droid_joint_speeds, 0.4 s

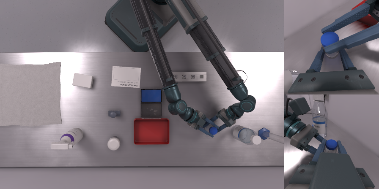R joints -65 231 237 59 -42 -66, 370 836 80, -20 92 -34, 98 21 0, 38. L joints 78 135 135 53 -79 99, 376 836 19, 80 3 -60, 5 -100 0, 45. Torso joints 572. Camera 483 454 1108, 1 1 -100, -70 71 0

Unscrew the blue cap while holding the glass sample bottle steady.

[-0.15, -0.035, -0.035, -0.77, 0.63, 0.90, 0.39, 0.00, -0.001, -0.001, 0.00, 0.00, 0.00, 0.76, 0.000]
